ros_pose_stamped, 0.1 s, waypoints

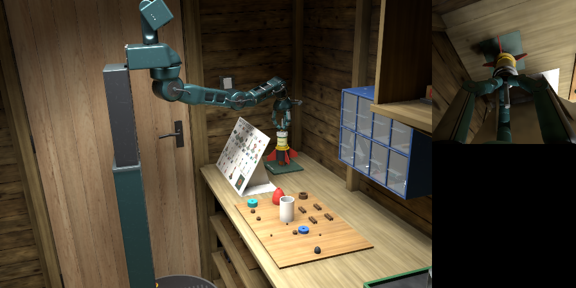R 670 269 1031, -2 0 -100, -66 -76 1, 12, tips 0 -12 152, 14 8 152, -13 7 152. Base. Camera -28 -1613 1627, 17 93 -32, 98 -20 -5
pose: {position: {x: 0.6699, y: 0.2690, z: 1.0306}, orientation: {x: 0.937, y: -0.350, z: -0.007, w: 0.005}}
gripper: {position: 0.0121}
thumb: {thumb_x: 0.0000, thumb_y: -0.0117, thumb_z: 0.1520}
index: {index_x: 0.0143, index_y: 0.0083, index_z: 0.1518}
middle: {middle_x: -0.0128, middle_y: 0.0074, middle_z: 0.1520}
base: {forward: 0.0000, left: 0.0000, turn_left: 0.000}

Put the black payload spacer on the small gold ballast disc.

pose: {position: {x: 0.6700, y: 0.2690, z: 1.0307}, orientation: {x: 0.937, y: -0.350, z: -0.007, w: 0.005}}
gripper: {position: 0.0006}
thumb: {thumb_x: 0.0000, thumb_y: -0.0072, thumb_z: 0.1500}
index: {index_x: 0.0068, index_y: 0.0043, index_z: 0.1483}
middle: {middle_x: -0.0053, middle_y: 0.0039, middle_z: 0.1486}
